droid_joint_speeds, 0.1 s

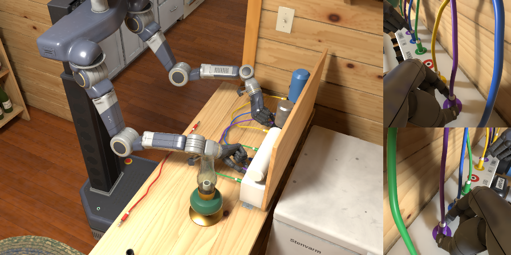R joints 20 33 -19 72 45 -54 -119, 685 -202 65, 84 -19 -52, 11 98 -17, 6, tips 15 32 124, 16 62 126, 7 45 63, -10 43 57, -22 42 51. L joints -9 46 20 51 36 -63 -144, 728 94 65, 85 -6 -52, 17 97 18, 6, tips 16 -32 124, 15 -61 126, 7 -45 63, -10 -43 56, -22 -41 51. Torso joints 581. Base. Camera 842 -1229 1235, -25 69 -68, 94 33 -1

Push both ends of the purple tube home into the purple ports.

[0.10, -0.42, 0.00, 0.30, 0.18, 0.37, -0.52, 0.91, 0.000, 0.000, 0.000, 0.000, 0.000, 0.000, 0.000, 0.000, 0.000, 0.000, 0.000, 0.000, 0.000, 0.000, 0.000, -0.10, -0.35, 0.11, 0.38, 0.32, 0.12, -0.32, 0.89, 0.000, 0.000, 0.000, 0.000, 0.000, 0.000, 0.001, -0.011, 0.030, 0.001, 0.022, 0.043, -0.004, 0.000, 0.030, -0.001, 0.000, 0.000, 0.00]
